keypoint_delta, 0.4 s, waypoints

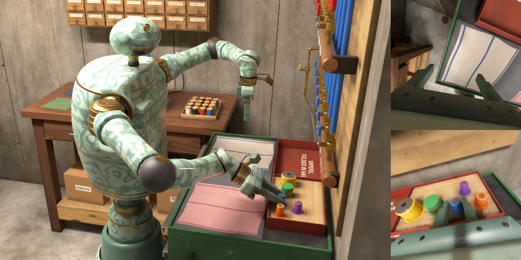R 252 714 1076, 86 46 -21, -24 0 -97, 30. L 203 637 1567, 0 100 0, -12 0 -99, 100. Base. Camera 771, 0 41 91, 100 1 0

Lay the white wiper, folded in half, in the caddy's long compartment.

R497437515491516516501511515 L501518500534500510467501489 B500500500
